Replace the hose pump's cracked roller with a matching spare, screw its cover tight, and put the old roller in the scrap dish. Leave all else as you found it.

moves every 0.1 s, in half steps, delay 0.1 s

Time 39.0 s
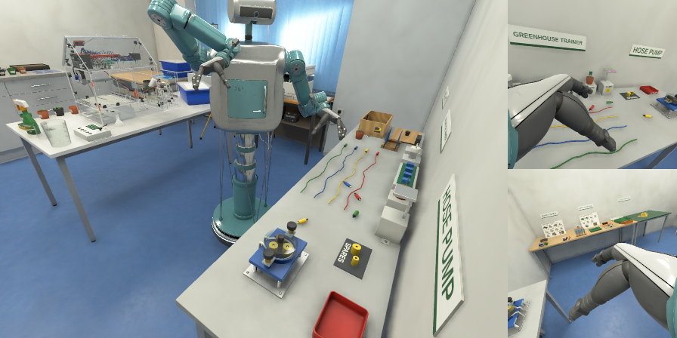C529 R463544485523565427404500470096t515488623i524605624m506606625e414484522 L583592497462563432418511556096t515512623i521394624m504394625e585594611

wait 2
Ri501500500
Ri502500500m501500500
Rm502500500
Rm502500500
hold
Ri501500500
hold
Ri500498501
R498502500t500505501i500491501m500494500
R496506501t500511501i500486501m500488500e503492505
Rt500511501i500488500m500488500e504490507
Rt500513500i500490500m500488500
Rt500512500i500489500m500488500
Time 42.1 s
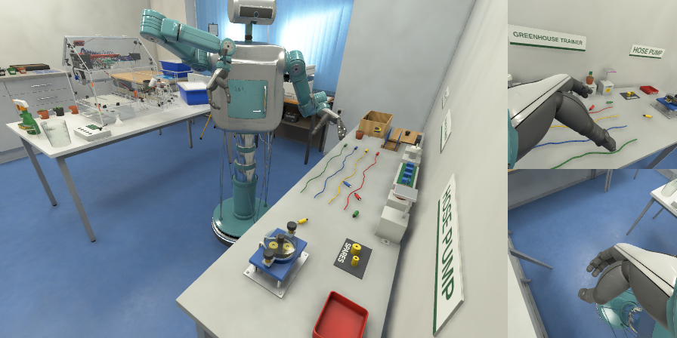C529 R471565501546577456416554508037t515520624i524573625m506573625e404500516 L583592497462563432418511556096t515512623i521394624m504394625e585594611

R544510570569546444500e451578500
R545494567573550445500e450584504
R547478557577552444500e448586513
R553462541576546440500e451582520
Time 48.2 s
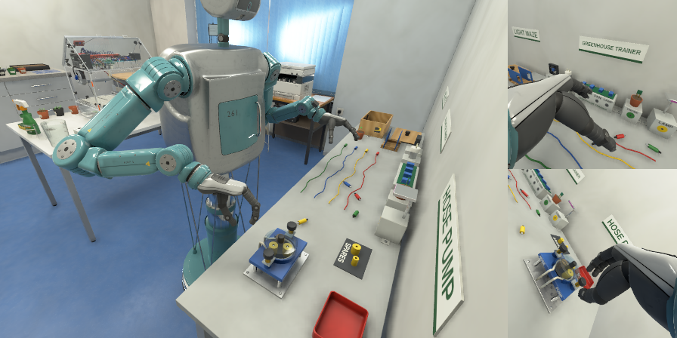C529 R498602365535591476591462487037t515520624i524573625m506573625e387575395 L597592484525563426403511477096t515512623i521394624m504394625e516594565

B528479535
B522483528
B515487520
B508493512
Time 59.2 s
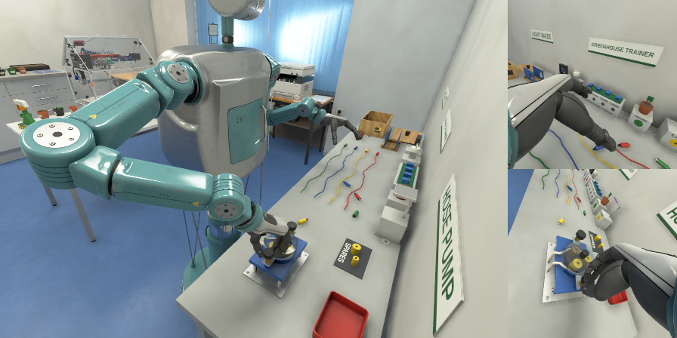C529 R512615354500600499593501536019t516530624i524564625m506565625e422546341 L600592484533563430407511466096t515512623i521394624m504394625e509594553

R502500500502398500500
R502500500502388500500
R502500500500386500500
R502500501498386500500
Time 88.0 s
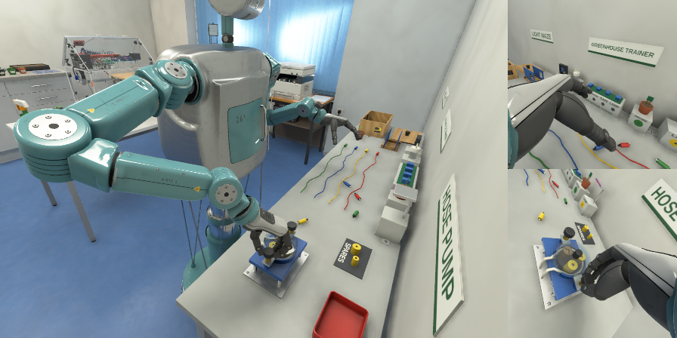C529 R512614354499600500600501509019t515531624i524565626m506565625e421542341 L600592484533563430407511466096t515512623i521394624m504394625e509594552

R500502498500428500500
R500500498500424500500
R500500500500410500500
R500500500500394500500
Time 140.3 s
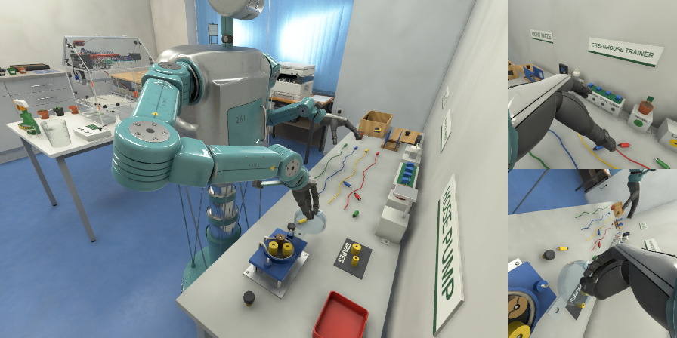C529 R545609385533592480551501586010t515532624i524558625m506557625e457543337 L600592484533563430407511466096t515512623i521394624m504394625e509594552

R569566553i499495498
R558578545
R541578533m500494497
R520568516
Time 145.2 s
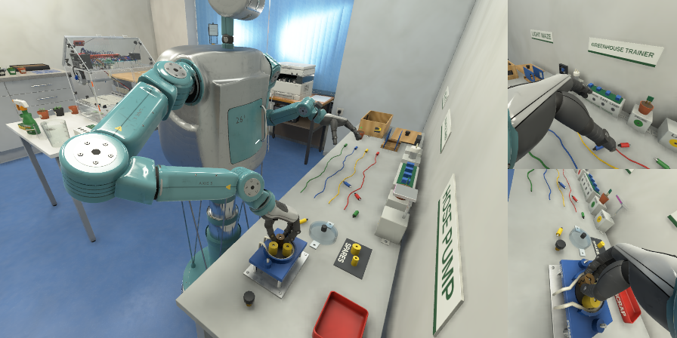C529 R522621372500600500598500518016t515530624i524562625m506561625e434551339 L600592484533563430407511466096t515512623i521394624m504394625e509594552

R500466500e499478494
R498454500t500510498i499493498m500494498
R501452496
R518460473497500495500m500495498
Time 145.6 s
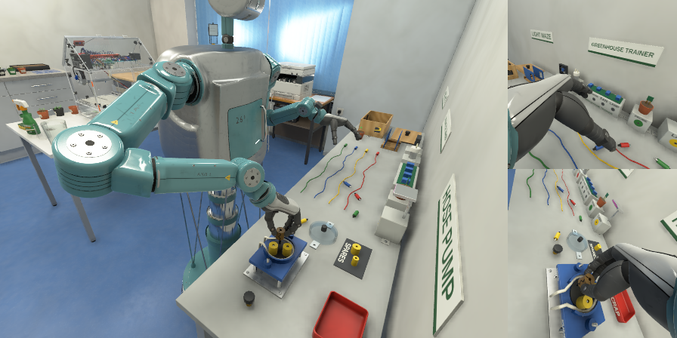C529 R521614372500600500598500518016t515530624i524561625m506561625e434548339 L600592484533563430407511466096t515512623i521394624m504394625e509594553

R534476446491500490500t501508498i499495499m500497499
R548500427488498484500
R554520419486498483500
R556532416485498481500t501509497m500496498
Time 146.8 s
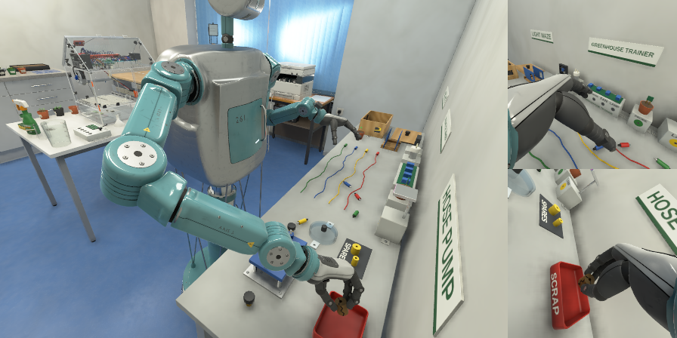C529 R551624327531592475594474523016t515530624i523561626m506561625e450552339 L600592484533563430407511466096t515512623i521394624m504394625e509594552

Rt501508498i500495498m500497499e510498500
hold
hold
hold
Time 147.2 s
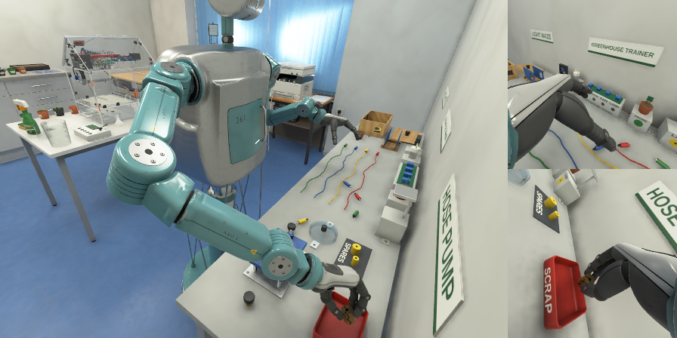C529 R553625324533591473593473523016t515530624i524561625m506561625e454551339 L600592484533563430407511466096t515512623i521394624m504394625e509594552

hold
R502518500
R504534499
R504540499
R502536500
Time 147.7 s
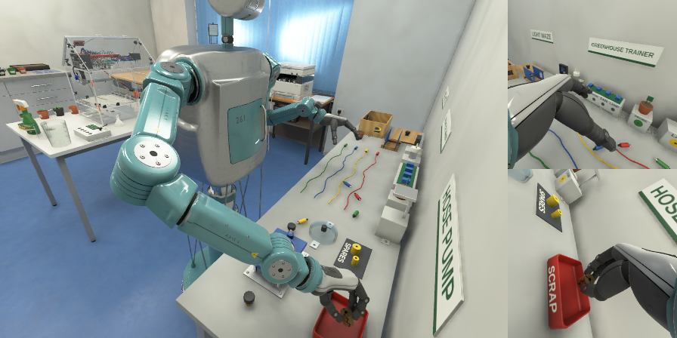C529 R553628324533591473593473523016t515530624i524561625m506561625e456552339 L600592484533563430407511466096t515512623i521394624m504394625e509594552

R500528500
R500520500t500506499i499496499m500497499
R500510498t500502500i500499500m500499500
Rt500499500i500501500m500501500
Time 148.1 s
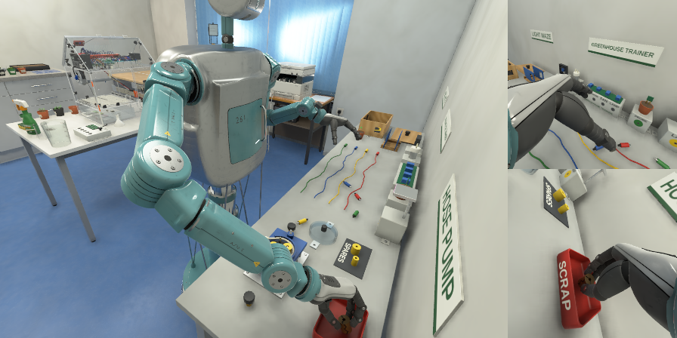C529 R553634324533591473593473523016t515530624i524561625m506561625e459554340 L600592484533563430407511466096t515512623i521394624m504394625e509594552

R500500500i500501500m500502500
Rt500498500i500502500m500502500
Rt500498500i500503500m500503500
Rt500495500i500507500m500507500
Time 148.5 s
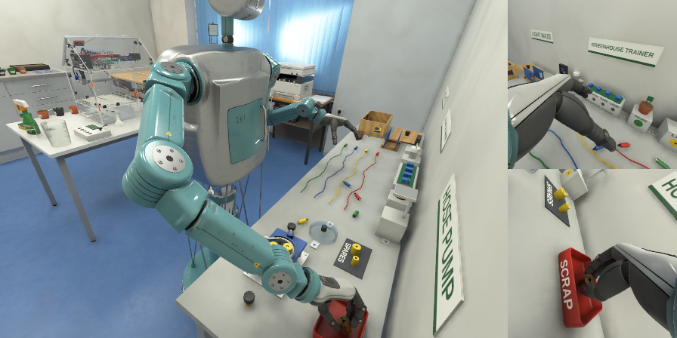C529 R553635324533591473593473523020t515528624i524563626m506563626e459554340 L600592484533563430407511466096t515512623i521394624m504394625e509594552

Rt500495500i500507500m500508500
hold
hold
R500484500
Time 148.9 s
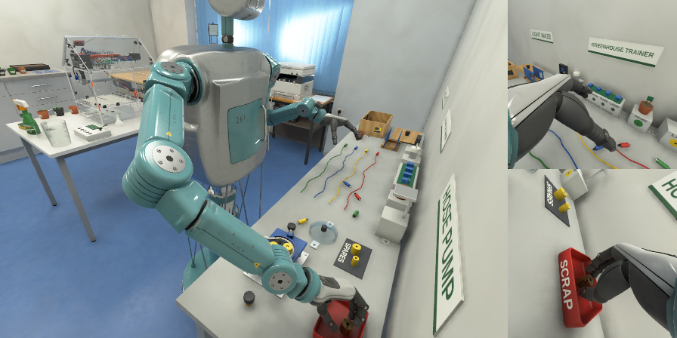C529 R553635324533591473593473523032t515523624i524570626m506571626e459554340 L600592484533563430407511466096t515512623i521394624m504394625e509594552

R500466500
R500448502
R501440506500500502500i499501500e469490493
R517454535506500507500t500499500m500501500
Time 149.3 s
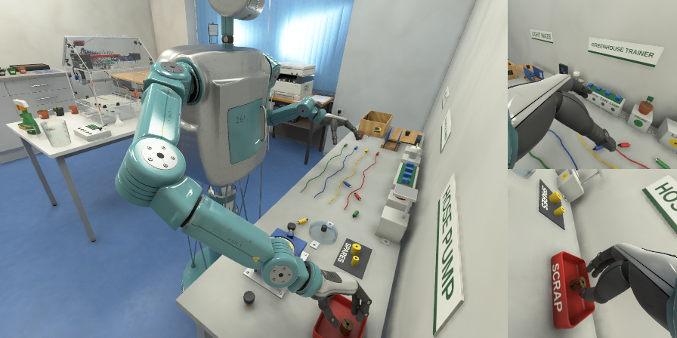C529 R553629324533591473593473523033t515522624i524571626m506571626e456552339 L600592484533563430407511466096t515512623i521394624m504394625e509594552

R537478567511500512500
R548498587512500516500i500501500
R551506592513500518500
R549512593514500517500
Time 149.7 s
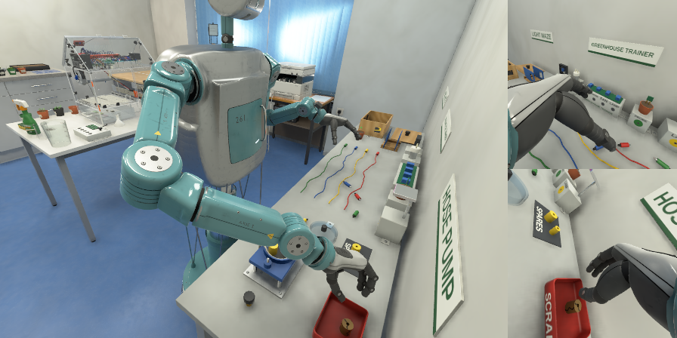C529 R559623336526594479595479522035t515522624i523572626m506572626e458555341 L600592484533563430407511466096t515512623i521394624m504394625e509594552

R549514593514500517500
R549514593514500517500
R551512592513500518500e576506533
R549512591512500516500e577504537
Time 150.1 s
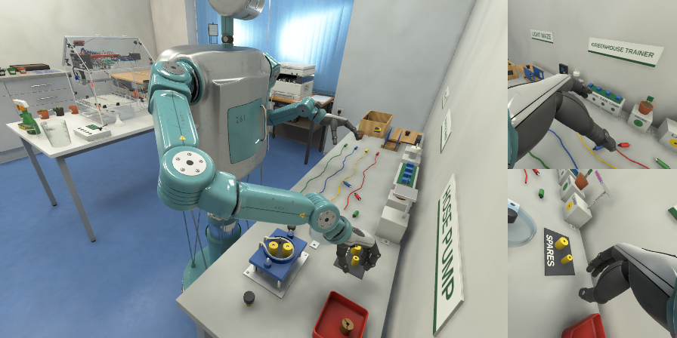C529 R569626355514598489597489520035t515522624i524572626m506572626e472559346 L600592484533563430407511466096t515512623i521394624m504394625e509594552

R549512589514500515500
R541512574512500514500
R530508556509500510500
R518504533
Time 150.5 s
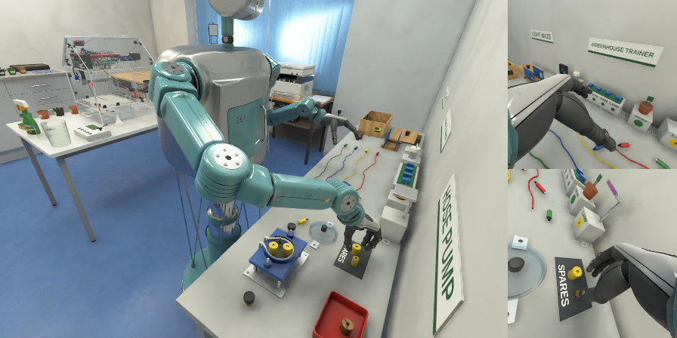C529 R579628374502600498598498520035t515522624i524572626m506572626e487560354 L600592484533563430407511466096t515512623i521394624m504394625e509594552

R507502513
hold
hold
hold
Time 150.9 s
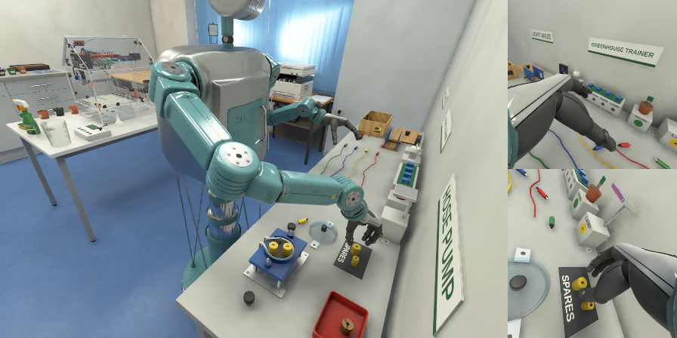C529 R581629378500600500598500519035t515522624i524572626m506572626e490561357 L600592484533563430407511466096t515512623i521394624m504394625e509594552

R500514500
R500526500t501503500i500496500m500496500
R500532502t501505500i500494500m500494500
R500530500500498500500i500494500m500494500
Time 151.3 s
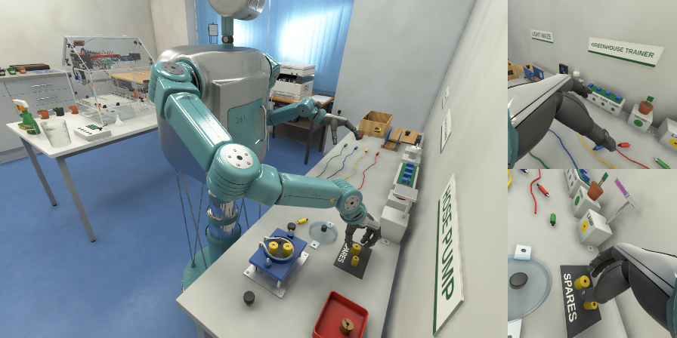C529 R581632378500600500598500520032t515523624i524571626m506570626e490562358 L600592484533563430407511466096t515512623i521394624m504394625e509594553

R500520500t500504500i500494499m500494499
Rt500504500i500494499m500494499
Rt500504500i500495500m500494500
Rt500504500i500496500m500495500
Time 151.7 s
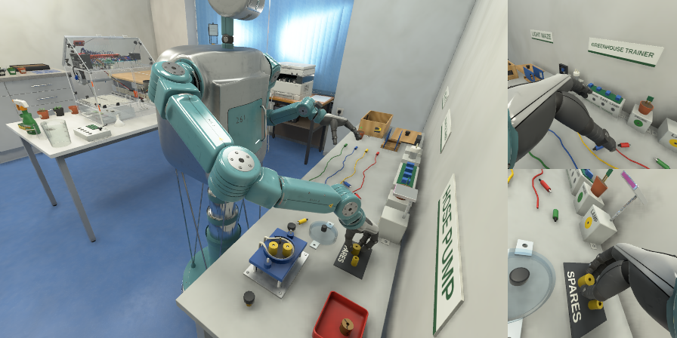C529 R581636378500600500598500520020t515528624i524563625m506563625e491564360 L600592484533563430407511466096t515512623i521394624m504394625e509594553

Rt500501500i500501500m501500500
Rt500506498i500499499m500499498
Rt501511497i499497499m500497498
Rt501513496i499494498m499494497
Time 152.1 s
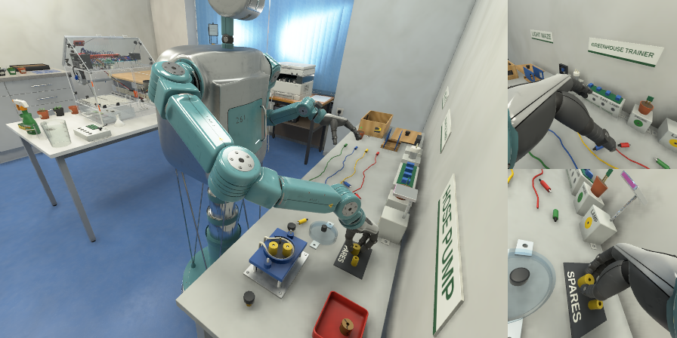C529 R581636378500600500598500520018t516529624i524563625m506562625e491564360 L600592484533563430407511466096t515512623i521394624m504394625e509594553

Rt501511497
R500488500i499493498m500493498
R500466500t500511497
R485446497
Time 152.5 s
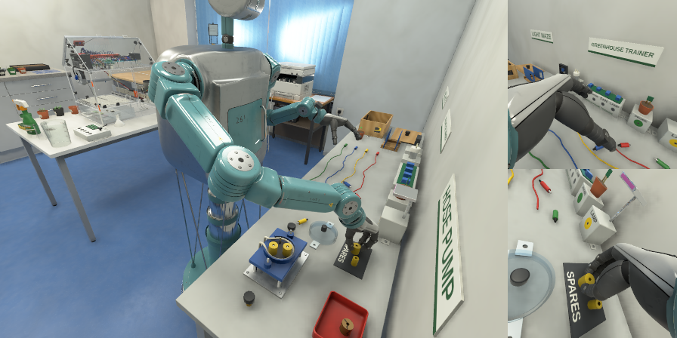C529 R581634378500600500598500520016t516531624i524562625m506561625e491564359 L600592484533563430407511466096t515512623i521394624m504394625e509594553

R455438494500502500500e457466451
R426444491e434466440
R409454489
R400464487
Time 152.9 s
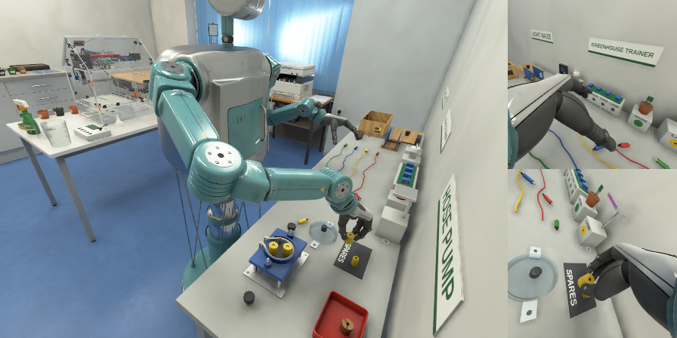C529 R570622377501600499598499519016t516530624i524562625m506561625e482558350 L600592484533563430406511466096t515512623i521394624m504394625e509594553

R400464487
R400464487502502501500
R401464489
R399466490
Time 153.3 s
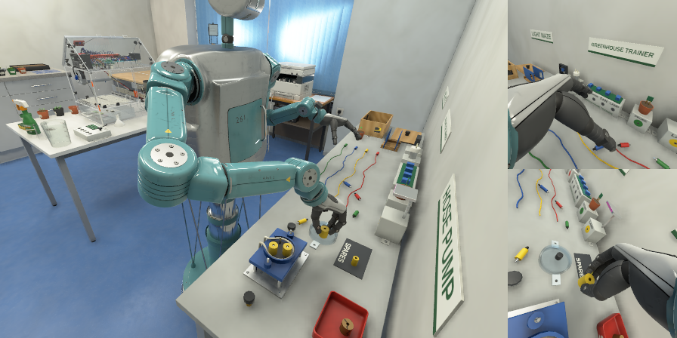C529 R550614374501600500598499518016t516530624i524562625m506561625e463553341 L600592484533563429406511466096t515512623i521394624m504394625e509594553

R398466488
R400472487
R405482488500500502500
R426504491
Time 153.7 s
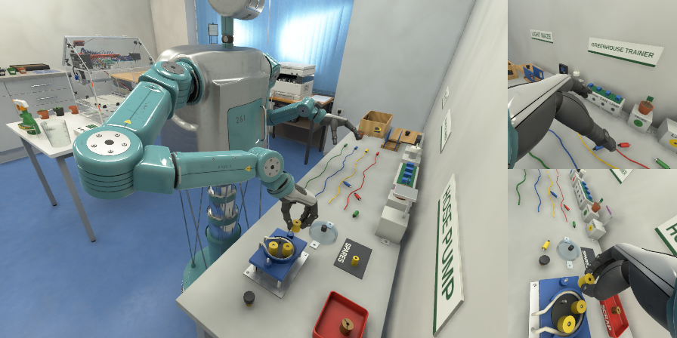C529 R529608372501600500598499518016t516530624i524562625m506561625e443547338 L600592484533563429406511466096t515512623i521394624m504394625e509594553

R462530495
R490538500500500502500
hold
R502506500
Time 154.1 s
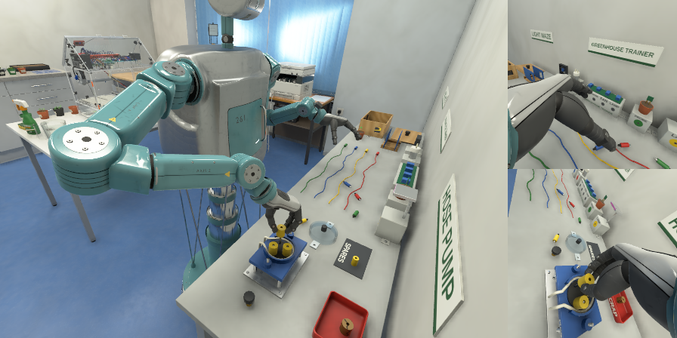C529 R522613372500600500598500518016t516530624i524562625m506561625e433546338 L600592484533563430406511466096t515512623i521394624m504394625e509594553

hold
hold
R498502500500500498500
R499506502499500496500
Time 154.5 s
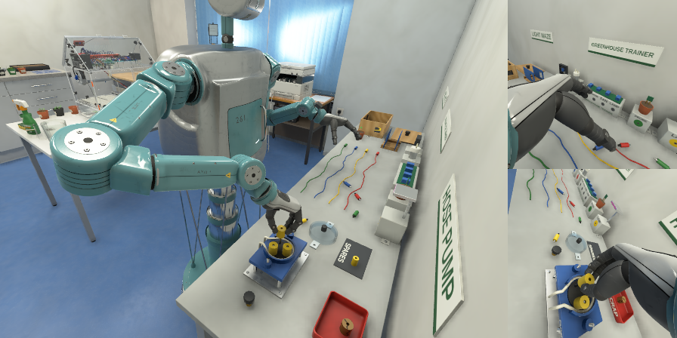C529 R522613371500600500598500518016t516530624i524562625m506561625e434547338 L600592484533563430407511466096t515512623i521394624m504394625e509594552

R499514502
R500520500500500498500
R500524500
R500526500e508504500
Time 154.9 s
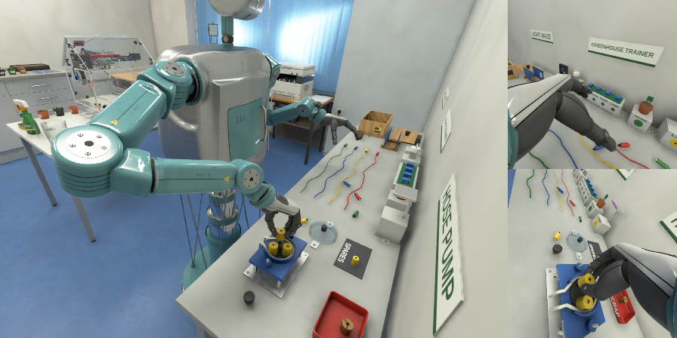C529 R522616372502600500598498518016t516530624i524562625m506561625e433548339 L600592484533563430407511466096t515512623i521394624m504394625e509594552

R500524500
R500522500
R498514500
hold
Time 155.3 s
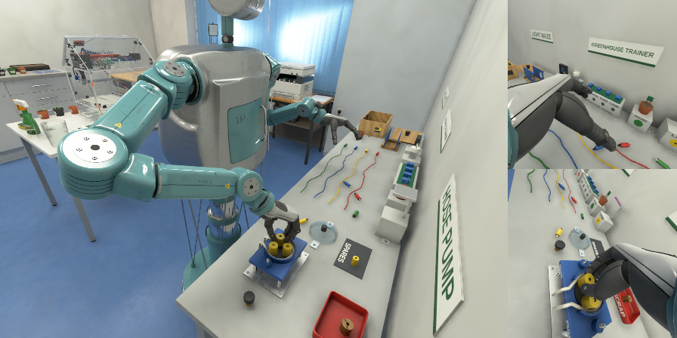C529 R522621372502600500598498518016t516530624i524562625m506561625e434549339 L600592484533563430407511466096t515512623i521394624m504394625e509594552

hold
Rt500506499i500497500m500497499
Rt500499500i500499500m500499500
Ri500501500m500501500
Rt500498500i500502500m500502500
Rt500498500i500502500m500502500
Rt500497500i500503500m500503500
Rt500496500i500505500m500508500
Ri500505500m500506500
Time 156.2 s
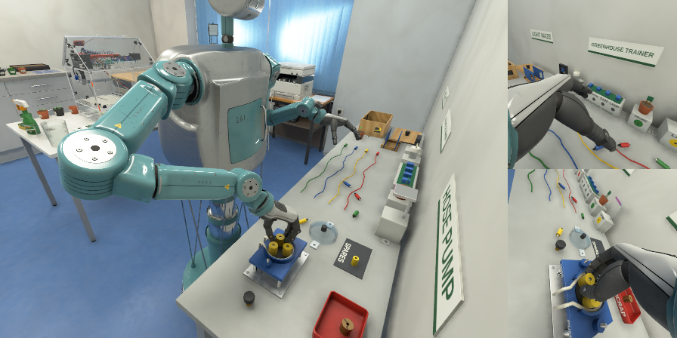C529 R521621372502600500598498518023t515527624i524565625m506565626e434549339 L600592484533563430407511466096t515512623i521394624m504394625e509594552

hold
Rt500499500
Rt500499500
hold
R500488500498496499500
R500468500497488495500
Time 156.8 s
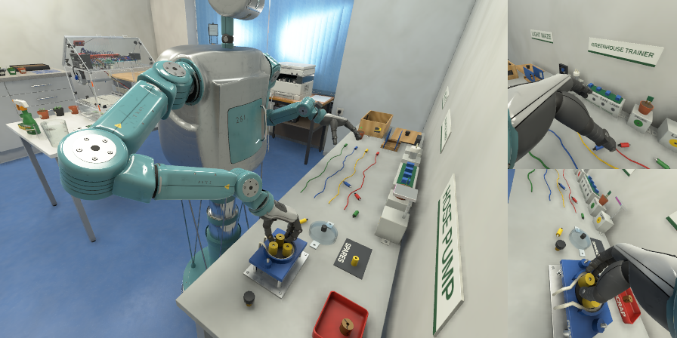C529 R521621372502600499598498518031t515524624i524570626m507570626e434549339 L600592484533563430407511466096t515512623i521394624m504394625e509594552

R513456509494474491500t500500501i500499500m500499500
R532456523488460486500t500501501
R557472540484454485500t500501500
R577500553484454485500
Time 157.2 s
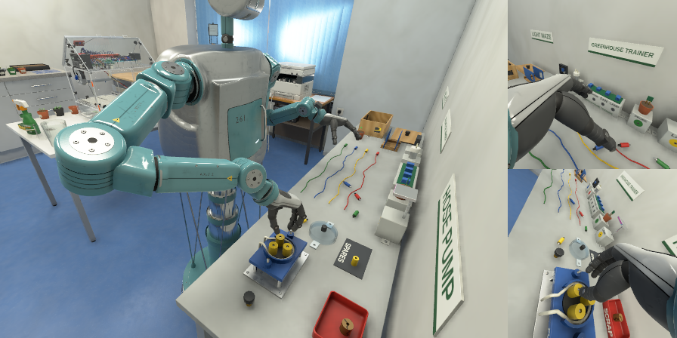C529 R526613374510599494592493539030t515524625i524569626m507569626e435546338 L600592484533563430407511466096t515512623i521394624m504394625e509594552

R587524559482454486500
R589536561480454486500
R587542559479456489500e612522522
R585546560479456489500
